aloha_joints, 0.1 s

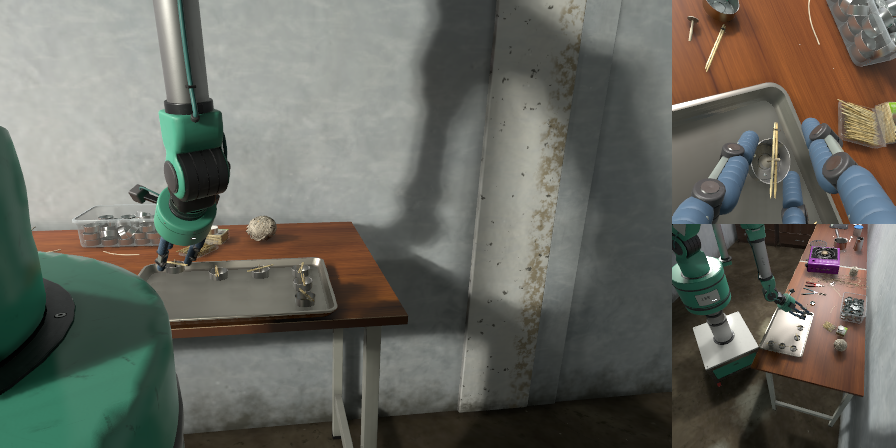R joints -36 33 31 107 -40 -39 97, 531 519 54, 23 68 -70, 23 66 71, 45. Torso joints 151. Camera 29 -283 385, 76 58 -28, 61 -80 1
[-0.636, 0.580, 0.544, 1.873, -0.697, -0.681, 1.702, 0.35, 0.151]

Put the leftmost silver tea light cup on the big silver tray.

[-0.636, 0.580, 0.543, 1.873, -0.698, -0.680, 1.702, 0.35, 0.152]
